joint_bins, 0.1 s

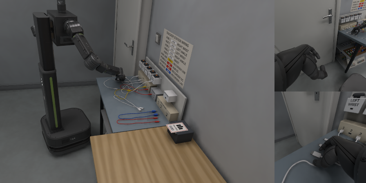R joints 6 60 -37 88 111 -30 -22, 431 -281 12, -12 58 -81, 98 20 0, 21, tips 13 16 105, 12 63 105, 5 36 62, -8 33 55, -18 33 50. L joints -49 39 44 131 93 -69 -8, 272 317 180, -14 -51 -85, -97 26 0, 15, tips 14 -20 90, 14 -58 91, 6 -37 62, -8 -34 56, -18 -33 50. Torso joints 780. Base. Camera -400 -1718 843, 52 70 -49, 83 -54 10

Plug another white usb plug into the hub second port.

129 130 124 129 129 135 132 65 128 129 128 128 128 128 128 128 128 128 128 128 128 128 128 128 128 128 128 128 128 128 46 128 128 128 128 128 128 128 128 128 128 128 128 128 128 128 128 128 128 128
